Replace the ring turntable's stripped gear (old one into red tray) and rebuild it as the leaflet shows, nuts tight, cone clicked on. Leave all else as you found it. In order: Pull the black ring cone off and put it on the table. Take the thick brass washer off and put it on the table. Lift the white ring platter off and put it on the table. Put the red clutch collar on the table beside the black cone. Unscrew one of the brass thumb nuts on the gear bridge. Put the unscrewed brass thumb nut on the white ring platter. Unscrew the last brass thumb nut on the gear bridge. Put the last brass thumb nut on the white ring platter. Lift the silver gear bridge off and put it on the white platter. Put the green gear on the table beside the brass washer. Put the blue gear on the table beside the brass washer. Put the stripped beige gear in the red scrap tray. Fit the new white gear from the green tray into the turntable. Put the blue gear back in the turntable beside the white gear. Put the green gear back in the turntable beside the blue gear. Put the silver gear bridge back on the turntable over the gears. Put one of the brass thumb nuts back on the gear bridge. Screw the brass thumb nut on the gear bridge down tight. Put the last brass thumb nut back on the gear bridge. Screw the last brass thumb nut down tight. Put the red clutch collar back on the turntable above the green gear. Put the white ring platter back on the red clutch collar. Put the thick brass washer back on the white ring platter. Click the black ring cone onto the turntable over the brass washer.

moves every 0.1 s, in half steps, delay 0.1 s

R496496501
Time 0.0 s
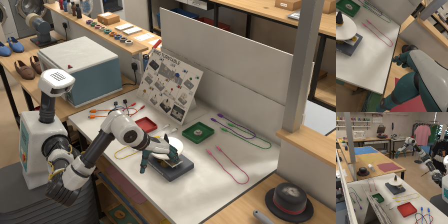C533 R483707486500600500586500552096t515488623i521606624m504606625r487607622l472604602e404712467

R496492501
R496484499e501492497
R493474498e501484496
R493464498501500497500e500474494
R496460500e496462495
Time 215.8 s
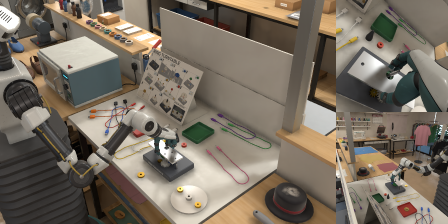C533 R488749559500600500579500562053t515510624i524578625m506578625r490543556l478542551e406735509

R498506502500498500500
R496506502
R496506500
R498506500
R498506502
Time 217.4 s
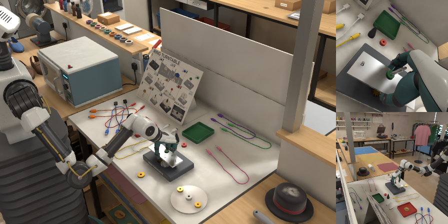C533 R488754559500600500578500563057t515508624i524579625m506579625r490543556l478542551e404736509

Rt500494500i500511500m500511500r500500504l501498505
Rt500498500i500507500m500507500r500499504l500499504
Rt500501500r500497504l501498504
R498486502t500514500i500488500m500488500r500498506l500499505
R498468502
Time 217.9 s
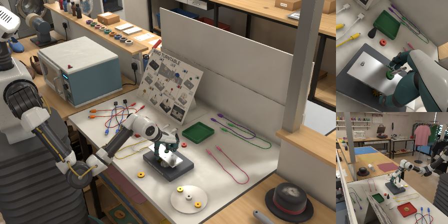C533 R488754559500600500578500563071t515503624i524590625m506589625r490541561l479539556e404737509

R505456486t500512500i500488500m500488500r500500504
R517458461t500496500i500489500m500489500
R531468434t500503500i500497500m500498500r499500500
R540480417500498500500i500496500m500496500r499500500
R542490411t500512500i500497500m500497500r500501500
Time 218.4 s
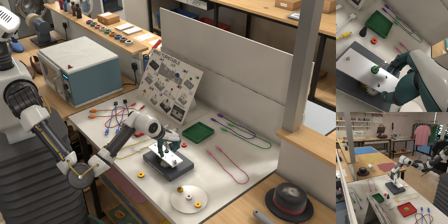C533 R492746549500600500578500563044t515514624i524573625m506574625r490540566l478539559e409729499

R542492409500498500500t501505499i500495499m500495499r501500500
R542494409t501512498i499491498m500491498r501500497l501501498
R544494409t500501500i500499500m500499500r500499500l501500500
R544498409500498498500t500508499i500497500m500498500r500500499l501500499
R544500409t499498501i500504501m500503501r500500502l500500501
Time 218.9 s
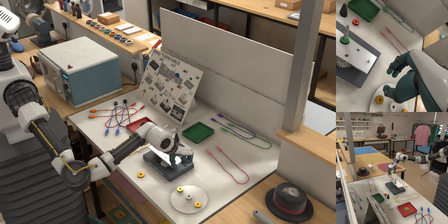C533 R506745523500600500577500564027t515525624i524567625m506567625r490540565l479539559e413709480

R544506409500498500500t500499501m500502501l500500501
R544512409
R540526415
R535542424
R524550444498498498500
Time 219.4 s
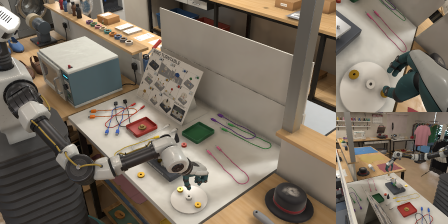C533 R516750501499600501576500565030t515524625i523569625m506569626r490540566l479539560e418706482

R512550471
R503536490
hold
R496500502
hold
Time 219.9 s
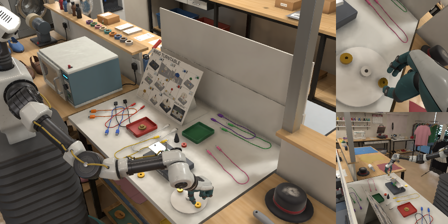C533 R519760495500600500575500566030t515524625i523569625m506569626r490540566l479539560e423707489

hold
R494512502
R494526502t500506500i500496500m500494500
R494530502
R496522500500500500500t500506500i500496500m500494500
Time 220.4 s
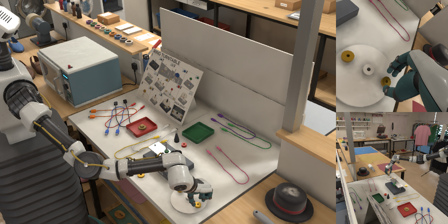C533 R519765495500600500575500566022t515528625i523566625m506565626r490540566l479539560e423708491

R496512502t500505500i500496500m500494500
Rt500500499i500496500m500499499
Rt500500499i500495500
Rt501507499i500499500m500496499
Rt501513498i500498499m500494499r500500498l500500498
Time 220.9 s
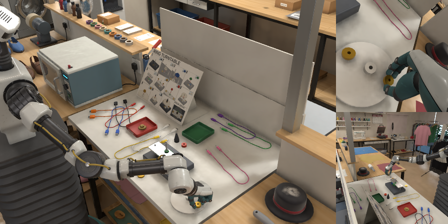C533 R519766495500600500575500566020t515528625i524563626m506563625r490540566l479539560e424709492

Rt502518496i499496498m500492498r500500497
R496498502t502518495i499494498m500492497l501500497
Rt501516495i499493498r500500497
Rr500500497l501501497
R496486502500502500500
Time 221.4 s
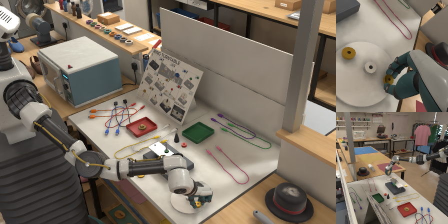C533 R519766495500600500575500566017t515531625i524564625m507562626r490540563l479539556e424709492

R496464502500504500500r500500497l500500498
R495438508500510500500r500500497l500500498
R489420519500522500500
R482416531500532500500r499501498l500501498
R474428550500540500500
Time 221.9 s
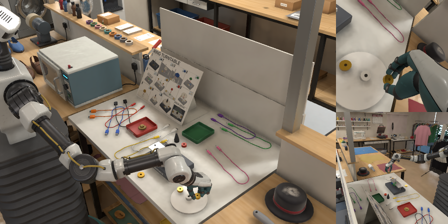C533 R518754498500600500582500557017t515531625i524564625m507562626r491540559l479540553e420708485

R469444566500544500500
R464462584500552500500r500501499l500501499
R459476593502558500500
R457486601502562500500
R457492603500564500500r500501499
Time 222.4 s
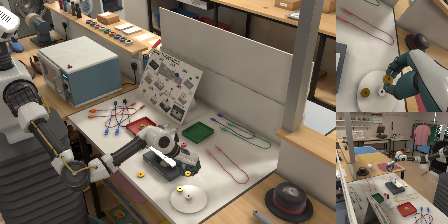C533 R509744517500600500599500515017t515531625i524564625m507562626r490541557l478541551e412712481

R455500605500560500500
R455504605500554502500
R462510588500540502500
R471520566500526502500
R484520535498512502500
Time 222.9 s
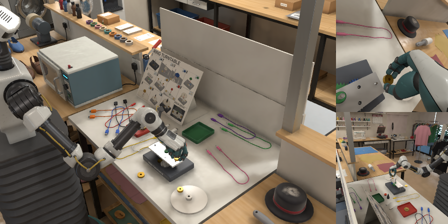C533 R499745541501600501595500470017t515531625i524564625m507562626r490542556l478542551e410735518

hold
hold
R498496502
hold
hold
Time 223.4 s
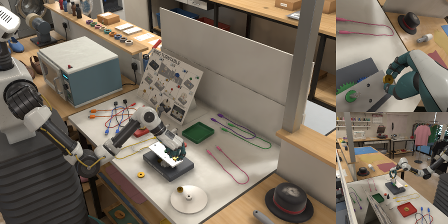C533 R498747544500600500594500467017t515531625i524564625m507562626r490542556l478542551e409737526

hold
R496498500
R496502500
R498504500
R498504500
R498506502
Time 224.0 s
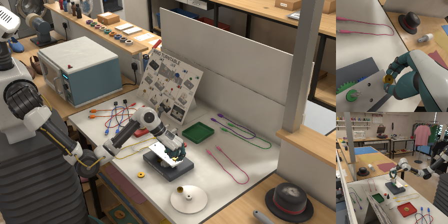C533 R498748544500600500594500467017t515531625i524564625m507562626r490542556l478542551e408737526

R496506502
hold
R496498500
hold
hold
R498498500500510500500
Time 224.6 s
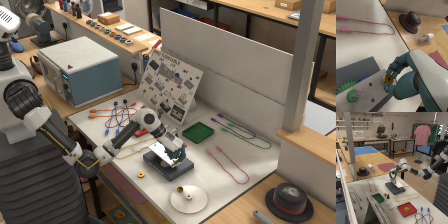C533 R498749544500600500594500467017t515531625i524564625m507562626r490542556l478542551e407737526

R500500502500550500500
R502500504500588500500
R502498504500606500500
R502498504498602500500t501511497i499495498m499494497
R500498502498572500500t501503499i500499499m500498499
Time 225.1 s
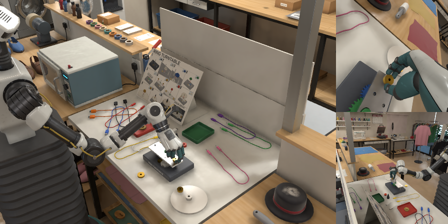C533 R498749544500600501559501419017t514530625i524563625m507562626r490542556l478542551e412734539

R500498502498540500500t501499500i500502500m500501500
R498498502500508500500t502497500i500504500m501503500
R498498502500478500500t502496500i500506501m500506500
R498498500502434498500t502496500m500507500r500499502l500499504
R498496500502400500500t500497500m500504500r500498506l500499503
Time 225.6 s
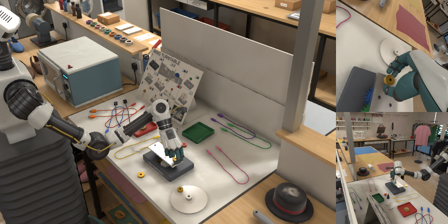C533 R499750544499600500548500412027t515526625i524568625m507567626r490542556l478541551e416730545

R496494500500382500500t500499500m500501500r500499505l501498506
R496492502500380498500l501499504
R496494502500382498500r500500502l500499504
R498494502502388500500t500501500r500500502l500500502
R498494504502388500500r500500502
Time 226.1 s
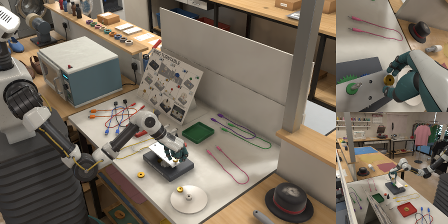C533 R498750544499600499600501505030t515524625i524569626m507570626r490540563l478539559e408736514

R498494504502388500500r500500502l501500501
R498494502502392500500r500500502
R498494500504396500500r500500502
R498494500504398500500
R500494500502400500500
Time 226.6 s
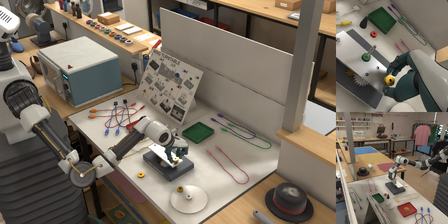C533 R498750544500600499561501579029t515525625i524569626m507570626r490540566l479539560e413724496

R500494500502400502500t500505500i500494500m500494500
R500494502502396502500t500506500
R500496502502396500500i500494500m500494500
R498494504502420500500i500493500m500494500
R496494504500460500500t499503499i499497499m500498499
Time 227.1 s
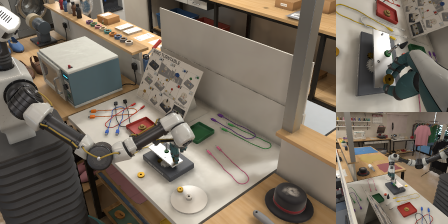C533 R499750544500600500476500597021t516528625i524564626m507564626r490540566l479539560e428715510

Rt499509497i499496498m499497498r500500499l500500499
Rt500516495i499495497m499496497r500500497l500500497
Rt500518495i499494498m499495498
R496494502t500516495i499493498r500500497
R496494502m500494498r500500497l501501498
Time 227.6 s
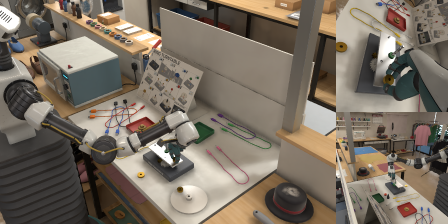C533 R499750544500600500467500594018t516530624i524563625m506562625r490540563l479539557e432712516

R496496502500526500500l501501498
R496496502500566500500t499515496r500500497l501501498
R496496502500594500500m500495498r500500497l500500498
R496496502500602500500
R496496502500600498500t503514496i498495498r500501497l500500498
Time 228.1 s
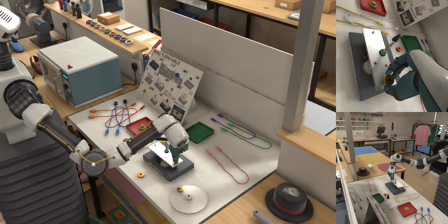C533 R498750544500600499515501599017t513530624i524562625m506562625r490540559l479540554e424717504

R498496504500600498500t504515496i498494499l500501498
R498496504500602500500t505515496
R498496504500604500500r499501499l500501499
R498496504500608498500i499494498
R500496504500608498500
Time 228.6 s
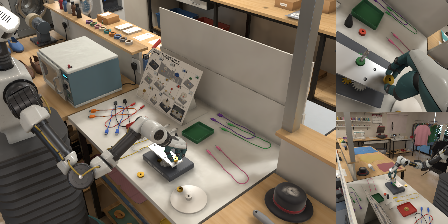C533 R498750544500600500587500549017t513530624i524562626m506563625r490542557l479541552e410727497

R500496504498610500500r500502499
R500496502498612502500
R500496502498618502500
R500496502498620502500
R500498502498622502500
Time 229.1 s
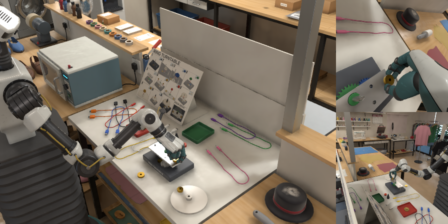C533 R498750544500600501588500453017t513530624i524562625m506562625r490543556l478541551e408737527

R498496502498614502500t504511497i499495498m500496498
R498496504496578502500t501503500i500499500m500499500
R498496502498542502500t500499500i500501500m500501500
R498496502498508502500t500497500i500504500m500503500
R496496502500478502500t501495500i500507500m500505500
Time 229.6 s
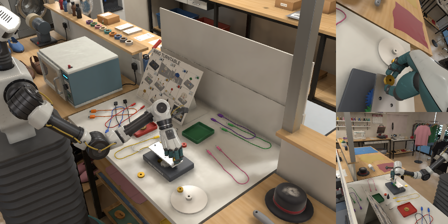C533 R499750544501600500538500407021t513528625i524563625m506564625r490543556l478541551e416730545

R496498502500434502500t502495500m500506500r500499502l500499504
R496496502500400502500t502498500r500498506l500499503
R496496500500382500500m500501500r500498504l500498506
R496494500500380500500r500498506
R496496502500382500500r500499505l501499504
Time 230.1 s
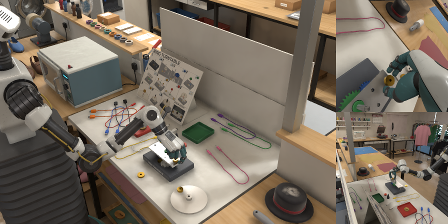C533 R499750544500600500589500455030t515524625i524569625m506570625r490541561l478540556e409737533

R498496504500384500500
R498496504502390500500
R496496502502390502500r500500501l500500501
R496496500502394502500r500500501
R498496500502396502500
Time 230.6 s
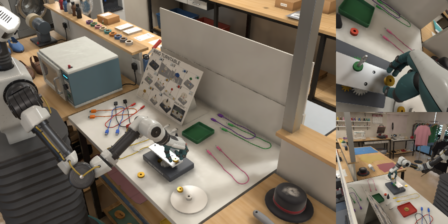C533 R498750544500600499580501560030t515524625i524569625m506569625r490540566l479539560e411727498

R500496500504400500500
R500496500504398500500m501500500
R498494500502398502500t500505500i500495500m501495500
R498494500502398502500t500506500
R500496500500396500500i499494500m500495500
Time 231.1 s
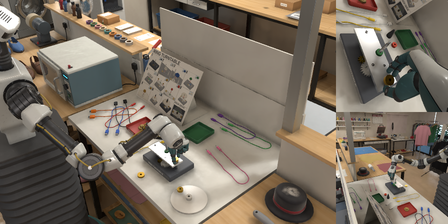C533 R498750544500600499512501599025t515527625i524567626m507567625r490540566l478539560e421719501

R498496502502420500500t500500499i499494500m500495500
R494494504500460502500t500499500i500499500m500494500
Rm500494500
Rt500501500i500498499m500499500
Rt500507498i499494499m499498498r500500499l500500499
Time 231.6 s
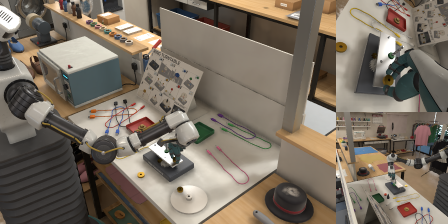C533 R499750545500600500466500594021t515527625i524564626m507560626r490540566l478539560e432712516

R496496500500510500500t501513497i499492498m499495497r500500497l501500497
R498496500500544500500t501515495i499491497m499492496
R496496500500580500500t502511497i499493498m500494498r500500497l501501497
R494496500500598500500m500496498r500500497l501501497
R494496500500602500500t503511497m500495498
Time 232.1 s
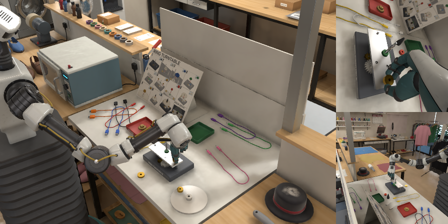C533 R499750544500600500504500600017t514529624i524562625m506560625r490540562l479540556e426716507

R496496502500602500500t504513497i498492498m500493497r500500497l500500498
R496496504500602498500l500500498
R496496504500602498500r500501497l500500498
R496496504500604498500l500501498
R496496504500608500500
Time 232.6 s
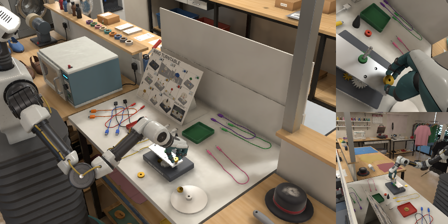C533 R499750544500600500586500551017t513529624i524562626m506560625r490541558l479540552e410728498

R496496504500610500500r499501498l500501499
R496496504498614500500
R496496504498614500500
R498498504498618500500i499491497r500502499l500501499
R498498504498620500500
